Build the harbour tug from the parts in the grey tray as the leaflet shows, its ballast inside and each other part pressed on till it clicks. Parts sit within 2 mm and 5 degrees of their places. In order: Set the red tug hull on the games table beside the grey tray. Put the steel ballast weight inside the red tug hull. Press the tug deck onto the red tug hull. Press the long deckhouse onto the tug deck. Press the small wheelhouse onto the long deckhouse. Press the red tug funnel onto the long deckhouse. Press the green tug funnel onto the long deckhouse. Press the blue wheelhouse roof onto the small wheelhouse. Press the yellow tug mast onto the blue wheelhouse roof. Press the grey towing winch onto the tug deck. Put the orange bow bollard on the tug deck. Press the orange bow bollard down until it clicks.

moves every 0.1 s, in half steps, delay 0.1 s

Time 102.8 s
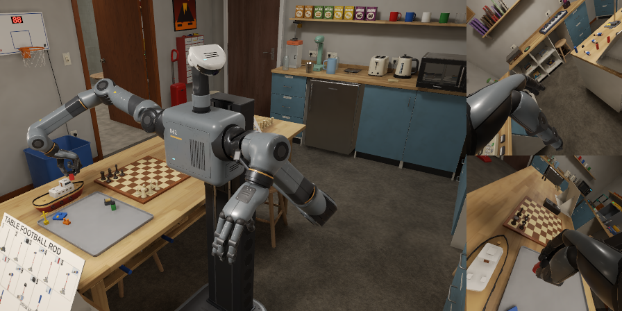C524 R312683606501600499569500572013t517531623i525560625m506560624r486543556e363599621 L503626415500600499561501579096t517513622i529394623m506393625r482393621e564645475

R401520527502476501500
R405528518501478503500
R425540509501482503500
R451546504501488503500
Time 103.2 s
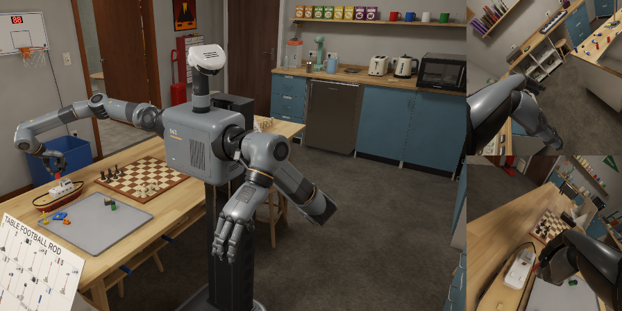C524 R291688612501600499556500583013t517531623i525560625m506560624r486543556e356614611 L503626415500600499561501579096t517513622i529394623m506393625r482393621e564645475

R476544501
R492536499
R499520497
hold
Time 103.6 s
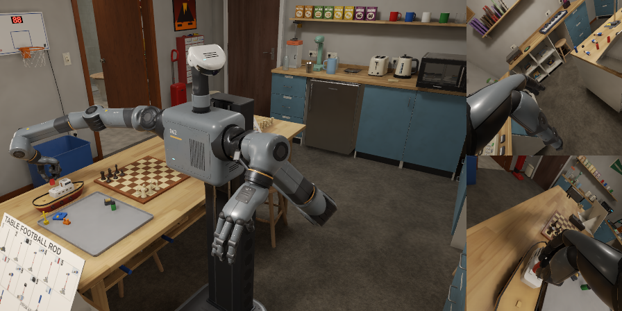C524 R286696613501600499553500585013t517531623i525560624m506560624r486543556e355620606 L503626414500600499561501579096t517513622i529394623m506393625r482393621e564645475

hold
hold
hold
R498506499501494503500
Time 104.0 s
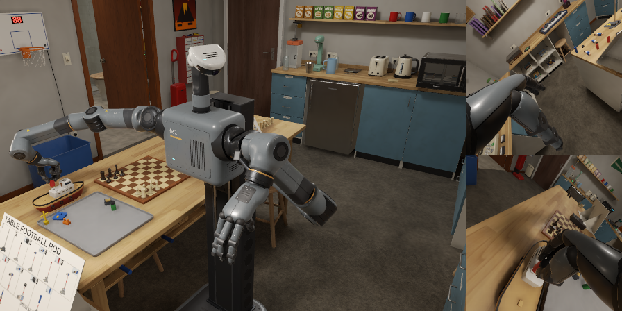C524 R286696613500600500553500585013t517531623i525560625m506560624r486543556e355620607 L503626414500600499561501579096t517513622i529394623m506393625r482393621e564645475

R498512499501488503500
R500512500501490503500
R500510500499494502500
R501506498499496502500
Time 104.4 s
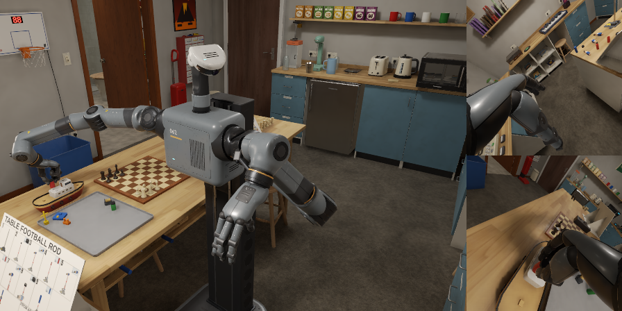C524 R286699613498600500547501588013t517531623i525560624m506560624r486543556e355620608 L503626414500600499561501579096t517513622i529394623m506393625r482393621e564645475

R501502498
hold
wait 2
R502502501498500499500
R501504503497500501500
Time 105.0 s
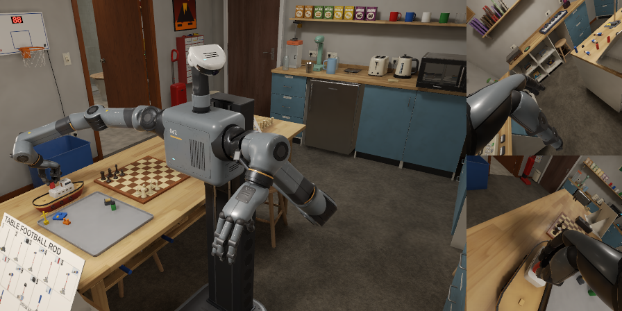C524 R286699612498600500546501589013t517531623i525560624m506560624r486543556e356619609 L503626414500600499561501579096t517513622i529394623m506393625r482393621e564645475

R501506503
R502506501
R500506500
R500506500
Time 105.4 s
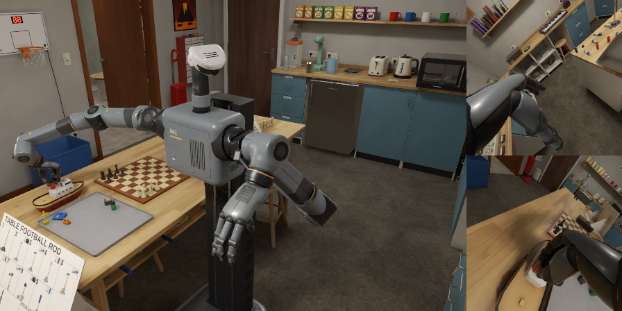C524 R286701613497600499546502589013t517531623i525560624m506560624r486543556e356620609 L503626415500600499561501579096t517513622i529394623m506393625r482393621e564645475

R500506500
R500506500
hold
hold
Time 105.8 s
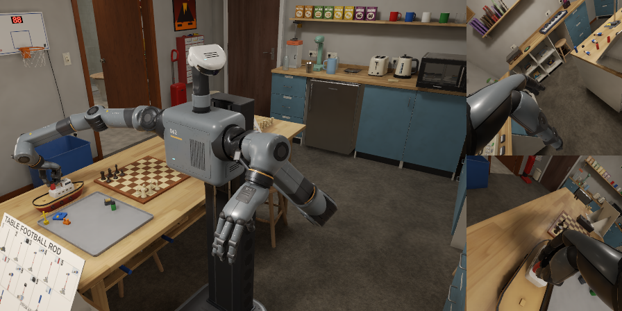C524 R286701613497600499546502589013t517531623i525560624m506560624r486543556e356620609 L503626414500600499561501579096t517513622i529394623m506393625r482393621e564645475

hold
hold
hold
R500508500t505535484i498481492m500485492
R500510500t506537482i498479491m500484491
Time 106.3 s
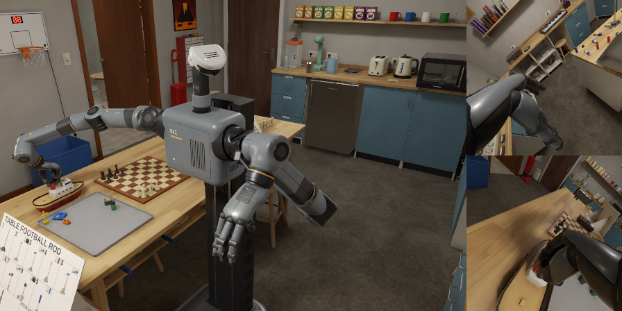C524 R286701613497600499546502589013t517531623i525560624m506560624r486543556e356620609 L503626414500600499561501579096t517513622i529394623m506393625r482393621e564645475

R500510500
R500512500
R500516500
R500520500
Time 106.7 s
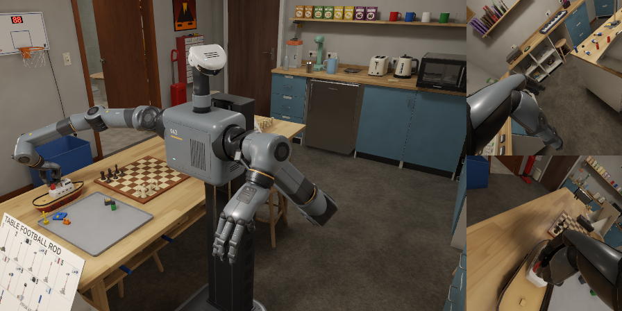C524 R286701613497600499546502589012t517532623i525560624m506560624r486543556e356621608 L503626414500600499561501579096t517513622i529394623m506393625r482393621e564645475

R500522500
R500524500
R500528500
R500530500
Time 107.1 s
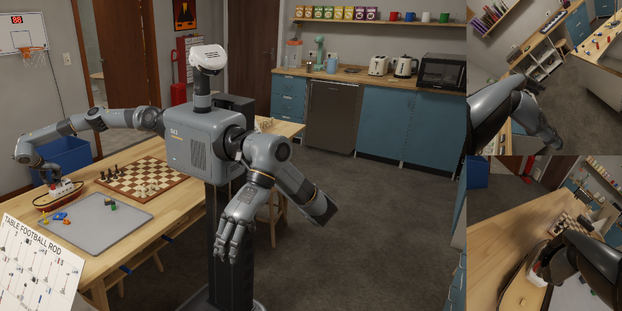C524 R286702613496600499547502588012t517532623i525560624m506560624r486543556e355621608 L504627414500600499561501579096t517513622i529394623m506393625r482393621e564645475

R500530500499498497500
hold
hold
R500522500 L490496503
R500514500
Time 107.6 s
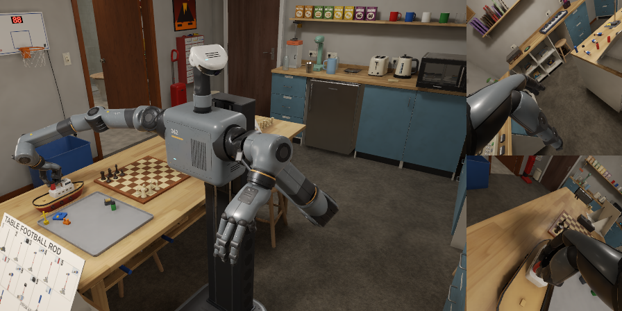C524 R286702613497600499546503589012t517531623i525560624m506560624r486543556e356621608 L504627414500600499561501579096t517513622i529394623m506393625r482393621e564645475

R500506500
R500500500
R500496500t505537482i498480492m500482491
R500494500 L502500501
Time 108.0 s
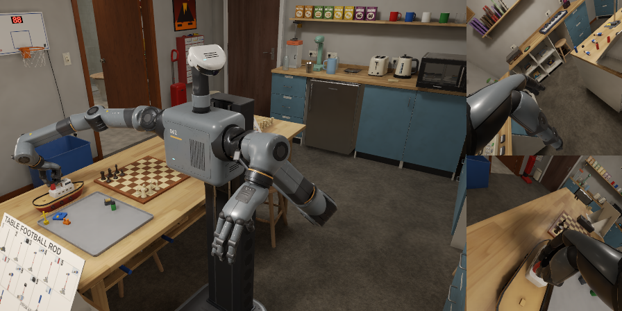C524 R286701613498600499546502589012t517532623i525560625m506560624r486543556e356620609 L502626414500600499561501579096t517513622i529394623m506393625r482393621e564644475

R500494500
hold
hold
hold
hold
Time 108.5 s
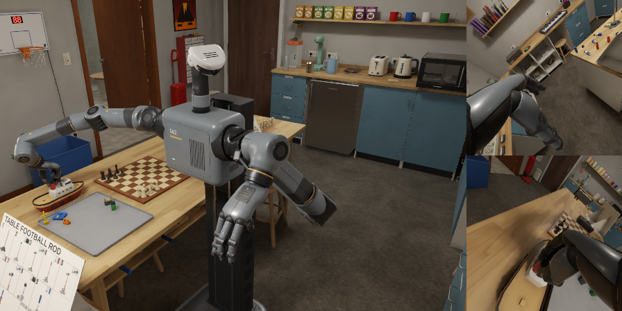C524 R286701613498600499546502589012t517532623i525560625m506560624r486543556e356620609 L503626415500600499561501579096t517513622i529394623m506393625r482393621e564645475

R500500500t502520494i499489497m500491496
R500502500t500501500i500499500m500499500
Rt500499500i500501500m500501500
R503502499t500499500i500502500m500502500
Rt500499499i500502499m500502499
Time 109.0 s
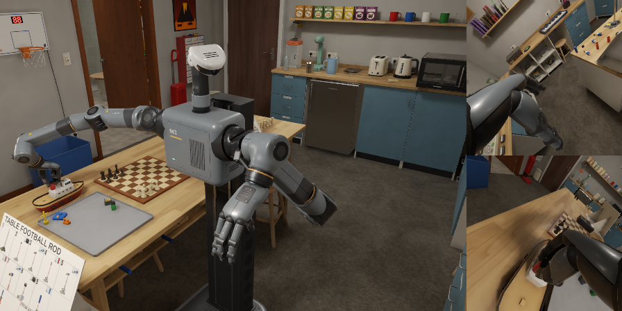C524 R286701613497600499546502589016t517529624i525562625m506561625r486543556e356620609 L503626414500600499561501579096t517513622i529394623m506393625r482393621e564645475

Ri500502500m500503500
R500500500t500495499i501507499m500507500r500499504
Rt500495500i501506500r500498506
Rt500497501r500498507
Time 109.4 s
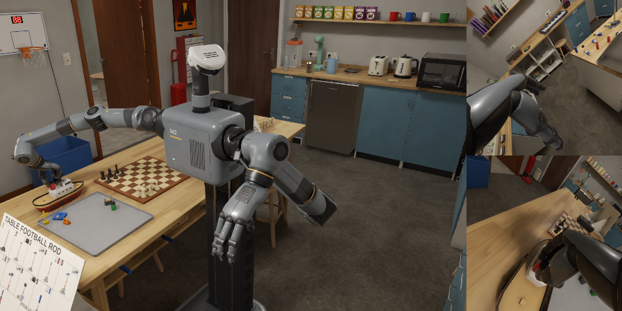C524 R286701612498600499546502589024t517526623i525567624m506566624r487542559e356620609 L503626415500600499561501579096t517513622i529394623m506393625r482393621e564645475

Rr500499505
R500496500r500500504
R500478500t500501500
R504458500t500498500i500502500m500503500r500500502
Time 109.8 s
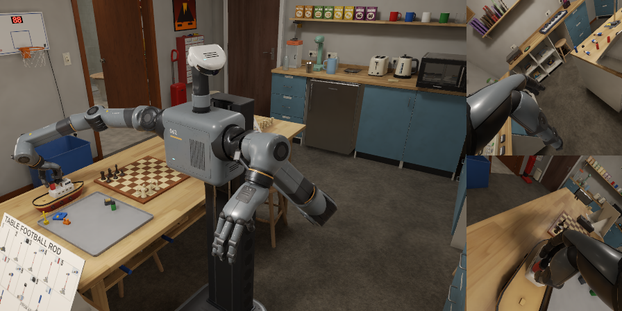C524 R286701612498600499546502589029t517524624i526569625m506569624r487540565e356619609 L503626415500600499561501579096t517513622i529394623m506393625r482393621e564645475

R523442496500506500500i500503500
R547438491500512500500
R572452486500516500500
R589472481499520497500
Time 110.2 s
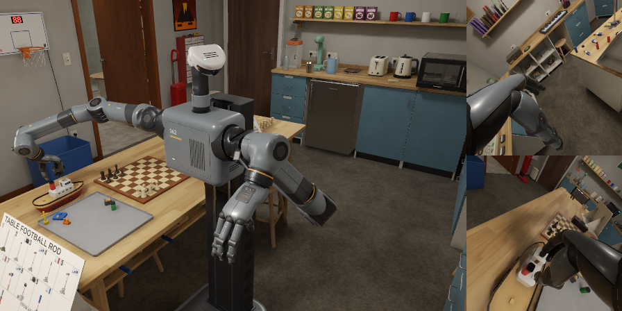C524 R293689611497600499551502586033t517522624i526572625m506572624r487540567e360607618 L503626415500600499561501579096t517513622i529394623m506393625r482393621e564645475

R598486481499524497500
R598494481499524497500
R598500481499524497500
R598502481499524497500
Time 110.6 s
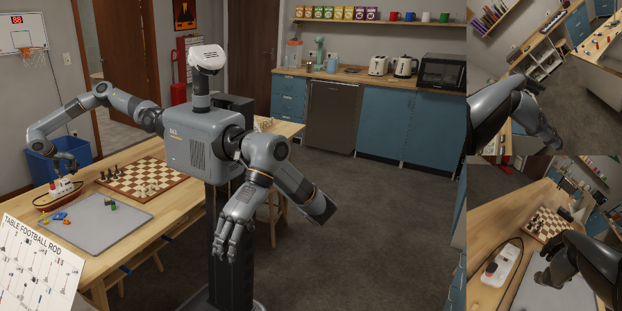C524 R314686607497600500564502576034t517522624i526572625m506572624r487540567e366593622 L503626415500600499561501579096t517513622i529394623m506393625r482393621e564645475

R598500481500524496500
R600502481500524496500
R599506479497524497500e526462506
R598514481499524497500
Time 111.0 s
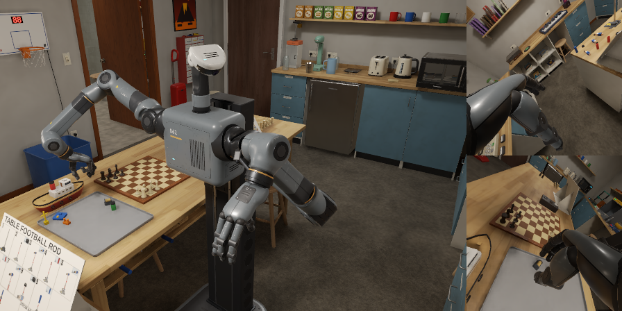C524 R336686602498600501577501564034t517522624i526572625m506572624r487540567e372582623 L503626415500600499561501579096t517513622i529394623m506393625r482393621e564645475

R594526481499522497500
R588540483499520497500
R572558487499518497500
R551570490499514497500
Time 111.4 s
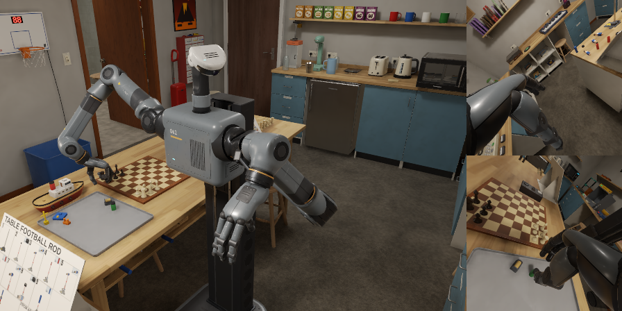C524 R356693598499600501586500551034t517522624i526572625m506572624r487540567e372581623 L503626414500600499561501579096t517513622i529394623m506393625r482393621e564645475

R530570495
R514562497498502499500
R507546498
R503532499
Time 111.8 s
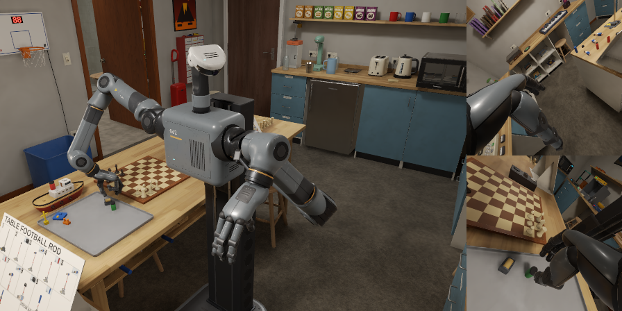C524 R361707597500600500588500547034t517522624i526572625m506572624r487540567e368591624 L503626415500600499561501579096t517513622i529394623m506393625r482393621e564645475

R500516500
hold
R500500500
hold
R500500500
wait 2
R501514498
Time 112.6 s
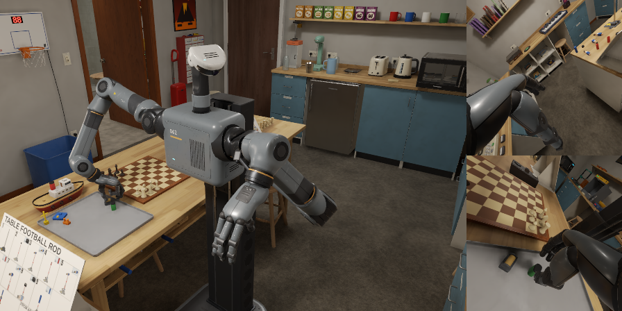C524 R362711597500600500588500547034t517522624i526572625m506572624r487540567e367593624 L503626415500600499561501579096t517513622i529394623m506393625r482393621e564645475

R501528496
R503530499
R500526500t500504500i500497500m500498500
R500520500t500506500i500495500m500496500
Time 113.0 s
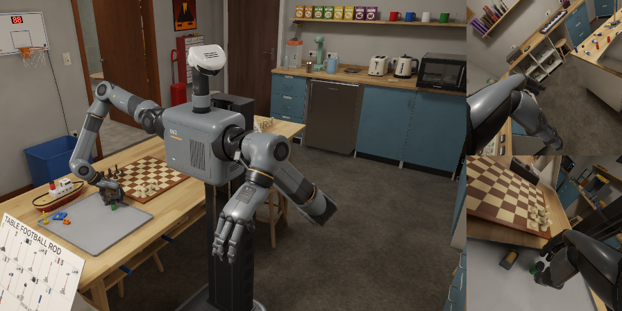C524 R362716596500600500588500547034t517522624i526572625m506572624r487540567e365599624 L503626415500600499561501579096t517513622i529394623m506393625r482393621e564645475

R500514500t500506500m500496500
R500508500t500505500i500495500m500496500
Rt500504500i500495500m500496500
Rt500504500i500495500m500496500
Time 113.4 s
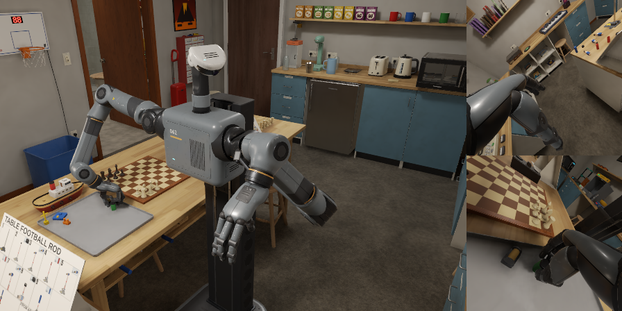C524 R362719596500600500588500547021t517529624i525566625m506567624r487540567e365601624 L503626415500600499561501579096t517513622i529394623m506393625r482393621e564645475

Rt500505500i500495500m500496500
Rt500500499i500499500m500496500
Rt500499499m500495500
Rt501507498i500496499m500499499
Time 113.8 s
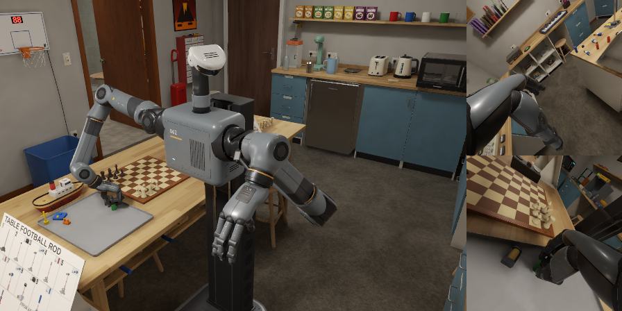C524 R362718596500600500588500547017t517530624i525564625m506563625r487540567e365600624 L503626415500600499561501579096t517513622i529394623m506393625r482393621e564645475

Rt502518496i499491498m500496498r500500497
Rt502522494i499489497m500494497
Rr500500497
Ri499488496m500492497r500500497
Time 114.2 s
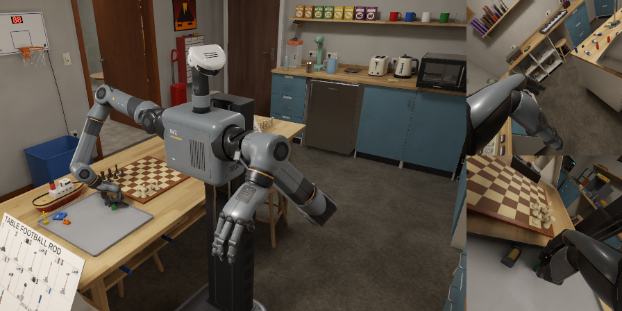C524 R362718596500600500588500547014t516533623i525563625m506562624r487540564e365600624 L503626415500600499561501579096t517513622i529394623m506393625r482393621e564645475

Rr500500497
Rm500491496r500500497
Rt503520493i499488496r500500497
R500496500i499487496
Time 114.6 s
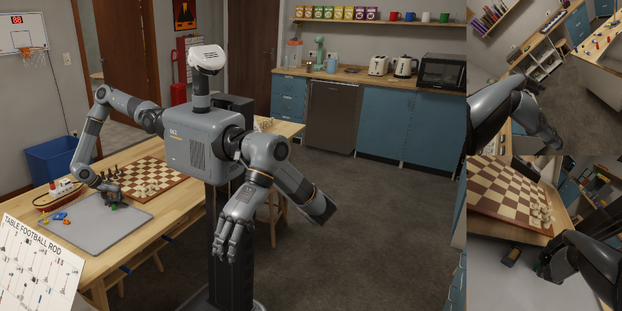C524 R362718596500600500588500547013t516533623i525563625m506562624r487540561e365601624 L503626415500600499561501579096t517513622i529394623m506393625r482393621e564645475

R502476501t503521493r500501497
R500454500
R500428500
R500410500500502500500r500501499
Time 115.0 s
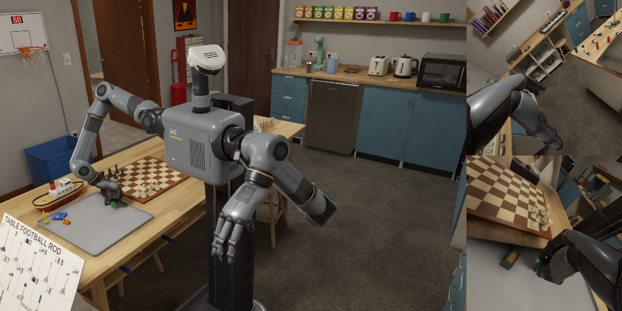C524 R362711596500600500588500547013t516533624i525563625m506562624r487541557e368592624 L503626415500600499561501579096t517513622i529394623m506393625r482393621e564645475

R493402502500508500500t503522492i499486495m500490496
R484404502500518500500t504524490i499485494m500489495r500501499
R470416505500532500500t504525490
R456432508500546500500
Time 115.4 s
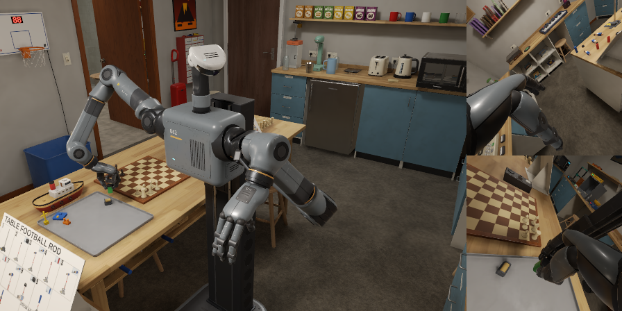C524 R360691597499600500593501538013t516533623i525563625m506562624r486542556e376575623 L503626414500600499561501579096t517513622i529394623m506393625r482393621e564645475

R449452510500554500500
R449468510498556499500
R447480509498556499500
R449486510500556500500
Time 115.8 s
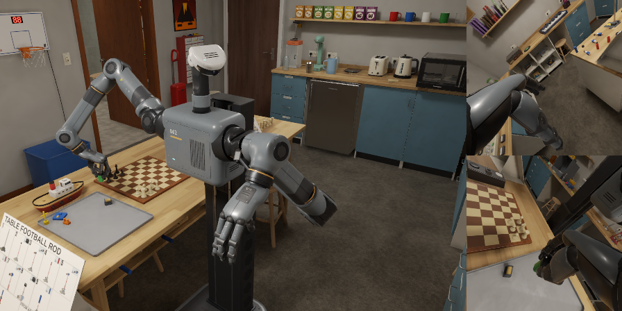C524 R349681599500600500600500498013t516533623i525563625m506562624r486543556e378573623 L503626415500600499561501579096t517513622i529394623m506393625r482393621e564645475

R449492510500556500500
R449496510499556502500
R451498511499556502500
R450500508499556502500
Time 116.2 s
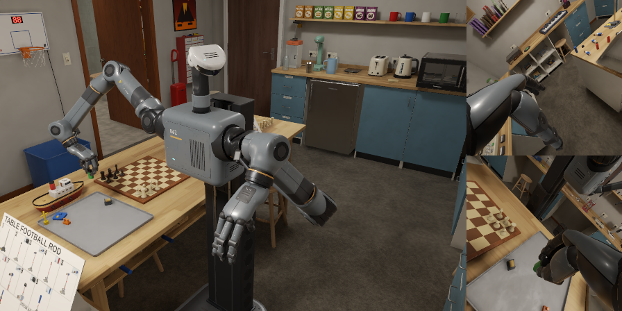C524 R337679601500600500590500457013t516533623i525563625m506562624r486543556e377576624 L503626414500600499561501579096t517513622i529394623m506393625r482393621e564645475

R450500508499554502500
R450500508499554502500
R450500508499556502500
R451500509499556502500
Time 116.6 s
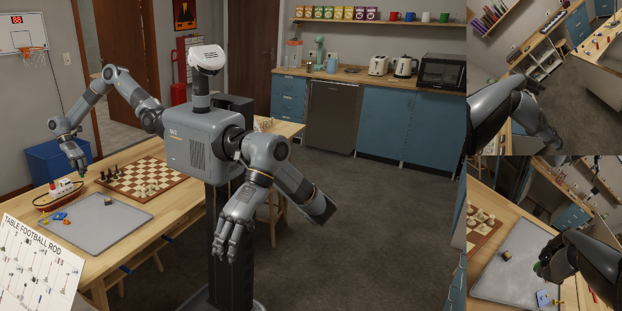C524 R326679603500600500565500424013t516533623i525563625m506562624r486543556e375579624 L503626415500600499561501579096t517513622i529394623m506393625r482393621e564645475

R449500510499556502500
R450500508499554502500
R451502509499554502500
R450504508501556503500
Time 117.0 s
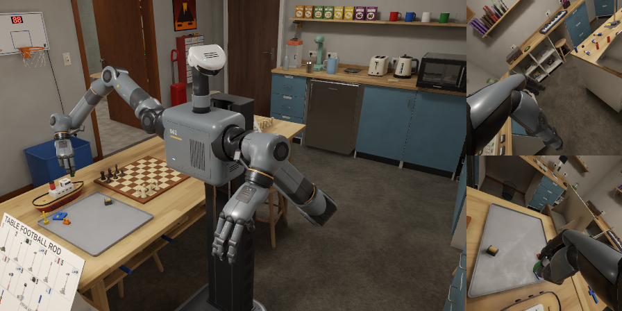C524 R315679605500600500527500404013t516533623i525563625m506562624r486543556e374580625 L503626415500600499561501579096t517513622i529394623m506393625r482393621e564645475

R450504508501556503500
R450506508499556502500
R450510508499554502500
R450512508499554502500
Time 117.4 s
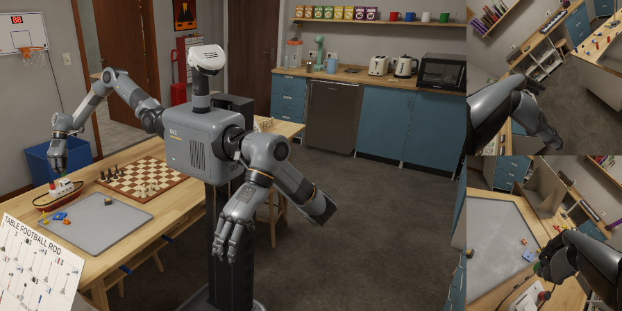C524 R304680607500600500485500401013t516533623i525563625m506562624r486543556e374582625 L503626415500600499561501579096t517513622i529394623m506393625r482393621e564645475

R452520507501552503500
R457528505501548503500
R471530502501532503500
R487528501501514503500
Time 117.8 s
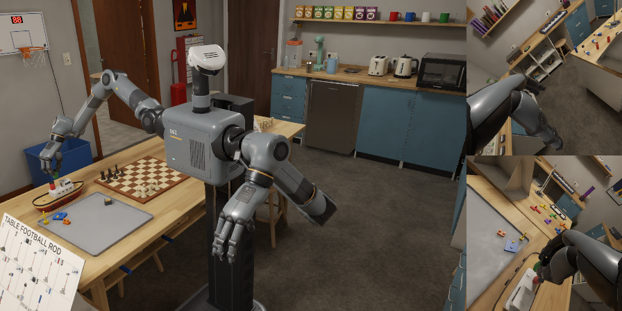C524 R294685609500600500450500413013t516533623i525563625m506562624r486543556e372585626 L503626415500600499561501579096t517513622i529394623m506393625r482393621e564645475

R496518499
hold
R503500499
hold
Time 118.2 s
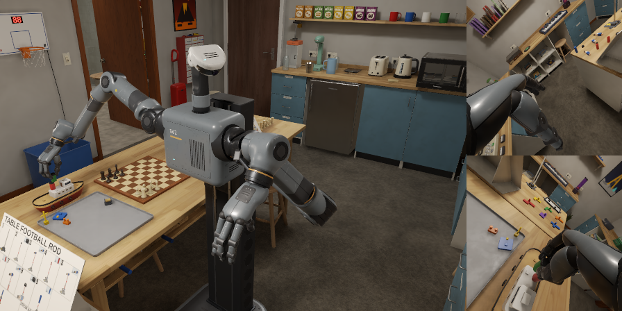C524 R293688609500600501447500415013t516533623i525563625m506562624r486543556e372586626 L503626415500600499561501579096t517513622i529394623m506393625r482393621e564645475

hold
hold
R499510502496504499500
R501520503494506498500
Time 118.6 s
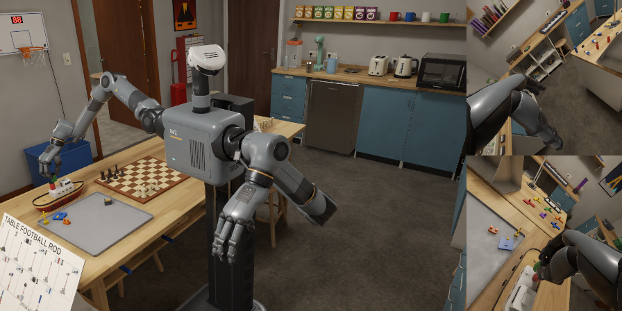C524 R293689609500600500446499416013t516533623i525563625m506562624r486543556e371586626 L503626414500600499561501579096t517513622i529394623m506393625r482393621e564645475

R501526503496504499500
R500526500
R500526500
R502526501
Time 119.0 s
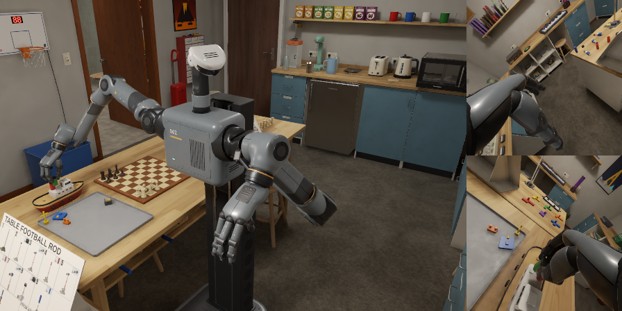C524 R293695609500600498445498417013t516533623i525563625m506562624r486543556e370590626 L503626415500600499561501579096t517513622i529394623m506393625r482393621e564645475

R502524501t505524491i499484495
R500522500
R500514500
hold
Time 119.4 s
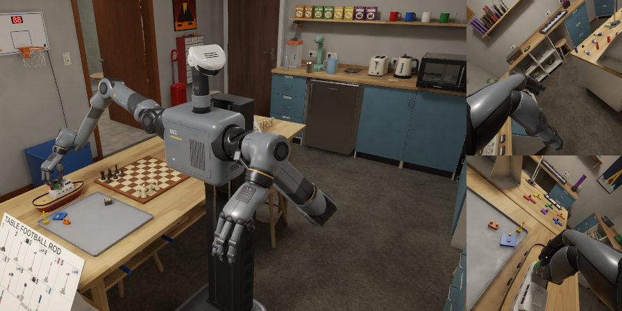C524 R293699609500600498445498417013t517533623i525563625m506562624r486543556e369593626 L503626415500600499561501579096t517513622i529394623m506393625r482393621e564645475

hold
R500498500
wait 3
R497500501496500499500
R496500500494498498500
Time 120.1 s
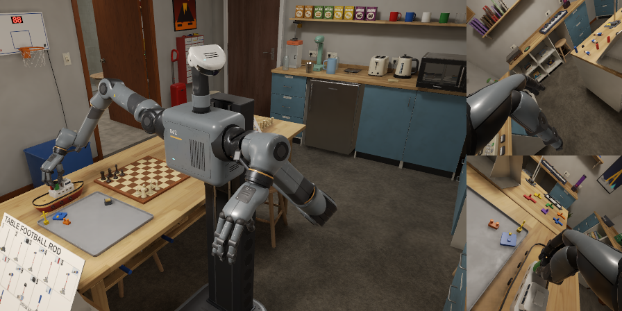C524 R293699609500600498445498417013t517533623i525563625m506562624r486543556e368593626 L503626415500600499561501579096t517513622i529394623m506393625r482393621e564645475

R497504501
R497506501
R500506500
R500504500
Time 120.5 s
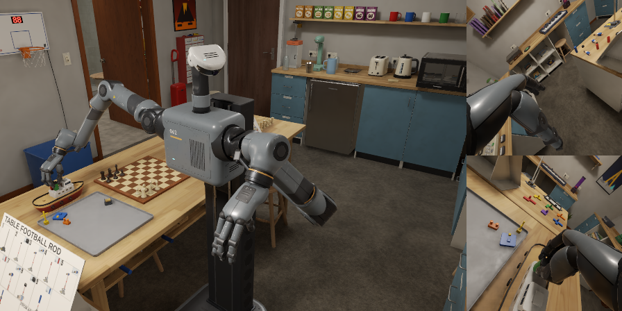C524 R292700609501600495445497416013t517533623i525563625m506562624r486543556e368595626 L503626415500600499561501579096t517513622i529394623m506393625r482393621e564645475

R500504500
R500506500
R500508500
R498506499
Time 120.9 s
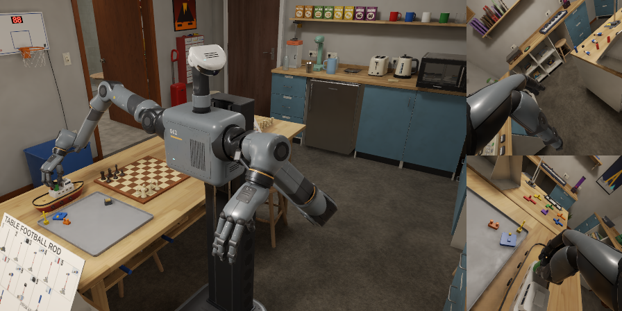C524 R293701609501600495445497416013t517533623i525563625m506562624r486543556e367596626 L503626415500600499561501579096t517513622i529394623m506393625r482393621e564645475

R500504500
Rt503524491i499484494
hold
hold
